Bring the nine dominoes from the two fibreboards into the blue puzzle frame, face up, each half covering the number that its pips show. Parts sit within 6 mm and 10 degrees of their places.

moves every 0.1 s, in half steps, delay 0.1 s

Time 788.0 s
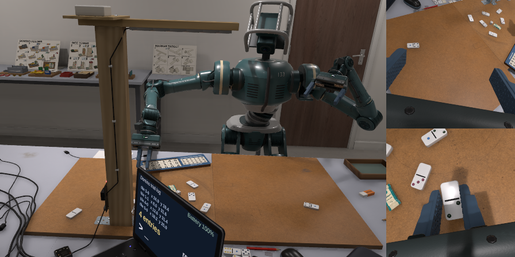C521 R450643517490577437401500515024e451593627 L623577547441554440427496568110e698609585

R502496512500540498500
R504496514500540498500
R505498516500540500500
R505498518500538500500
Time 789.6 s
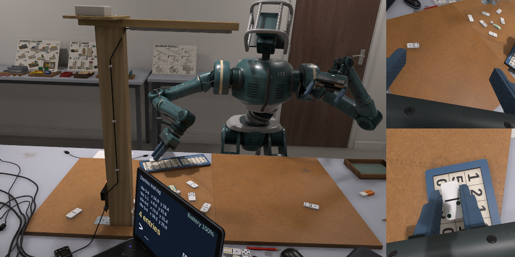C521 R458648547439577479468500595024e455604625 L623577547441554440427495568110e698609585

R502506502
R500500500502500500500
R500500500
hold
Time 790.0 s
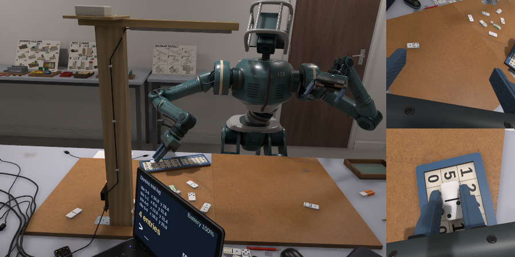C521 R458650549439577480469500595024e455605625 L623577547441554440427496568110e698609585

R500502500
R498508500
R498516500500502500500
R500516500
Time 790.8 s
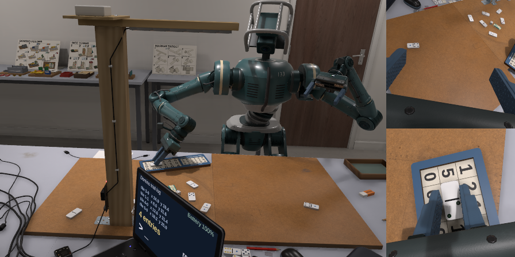C521 R458654549439577481470500595025e456606625 L623577547441554440427496568110e698609585

hold
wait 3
R500492500
R502480498500498500500
R516464485500494500500
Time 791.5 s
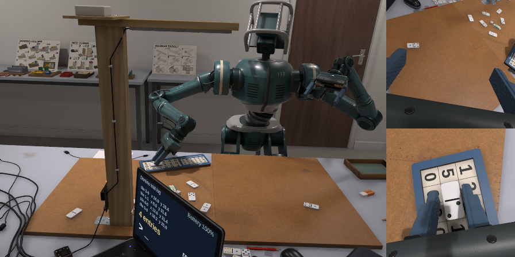C521 R458653549439577481470500595030e455606625 L623577547441554440427496568110e698609585

R533454469500490500516e503498466
R558456448500484500500e512504440
R574464434500480500530e521510423
R586480425500476500500e529512417
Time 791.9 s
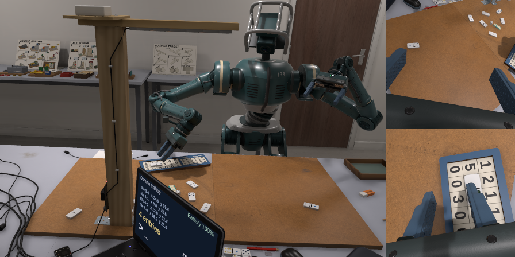C521 R467644541441577475461500592045e456606618 L623577547441554440427496568110e698609585

R586492423500476500522e531506417
R588504423498474500500e535498419
R586514425498474500500e536492425
R580528429500476498500e536490433
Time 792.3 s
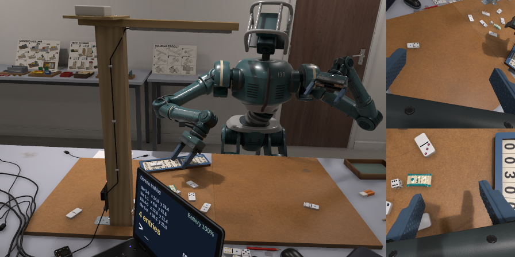C521 R486643524446576465445500584072e463608600 L623577547441554440427496568110e698609585

R568538440500480498500e536502447
R545540462
R521534483498494500500
R508520494
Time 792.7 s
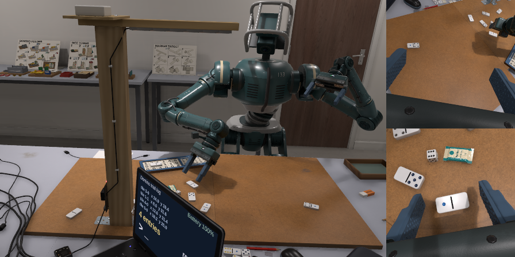C521 R498650513450577459436500577072e471608588 L623577547441554440427496568110e698609585

hold
hold
hold
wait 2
R498514502502500500493
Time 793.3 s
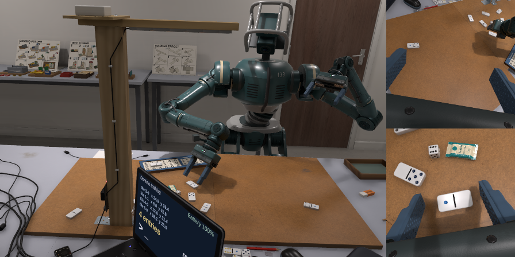C521 R498652513451576458435500576072e471609588 L623577547441554440427496568110e698609585

R498524502502500500487
R498522500
R498512500
R500506500
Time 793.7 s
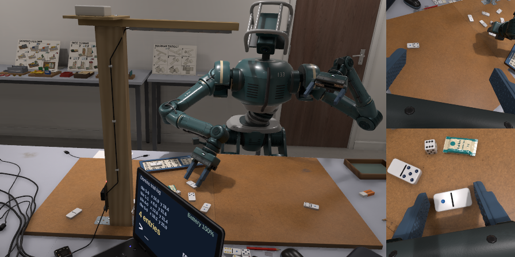C521 R498656513451577459435499576059e472610589 L623577547441554440427495568110e698609585

hold
hold
R500500500500500498488
hold
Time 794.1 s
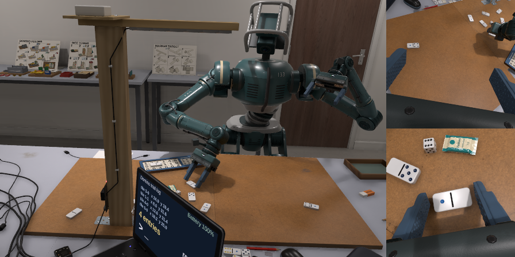C521 R498656513451577459435500576059e472610589 L623577547441554440427496568110e698609585

hold
hold
R500496500
R500482500500500502496
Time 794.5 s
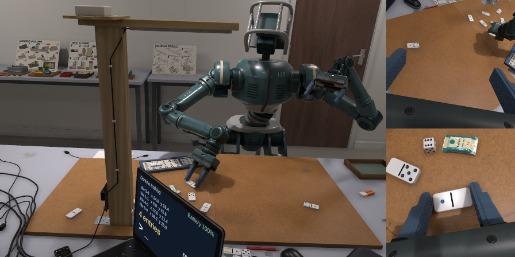C521 R498656513451577459435500576050e472610589 L623577547441554440427496568110e698609585

R500468500
R500476500
hold
R500500500
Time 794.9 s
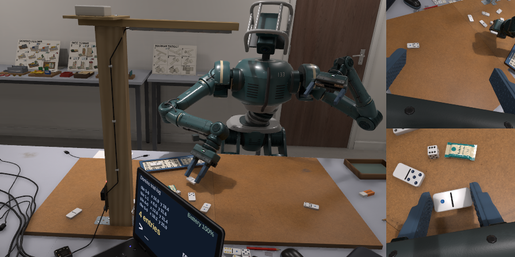C521 R498652513451577459435500576050e471609588 L623577547441554440427496568110e698609585

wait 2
R506492504502494498500
R512482506502484496500
R520478509504474494500
R528480513506468494500
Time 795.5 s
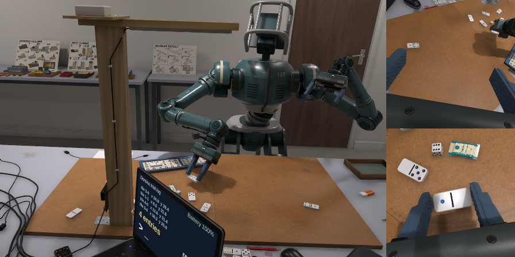C521 R500649514456578456429500571050e470608589 L623577547441554440427496568110e698609585

R532480513506464496500
R532482513504462496500
R533484515504462498500
R533488515504462498500
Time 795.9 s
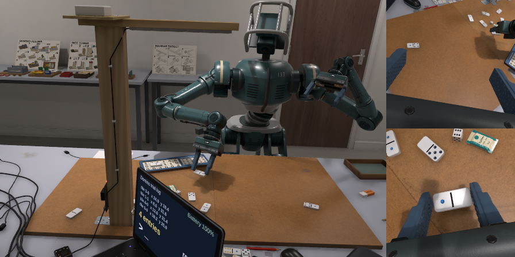C521 R506645517471581449413500549050e466605593 L623577547441554440427495568110e698609585

R533488515504462498500
R533488515504464498500
R533488515504464500500
R533490515504462500500
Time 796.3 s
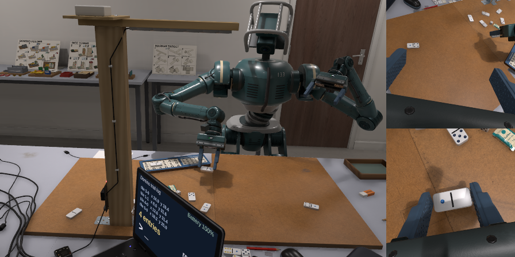C521 R514643520487583445403500524050e463602596 L623577547441554440427496568110e698609585

R533490515502462498500
R533490517502462498500
R533490517502462500500
R533490517500462500500
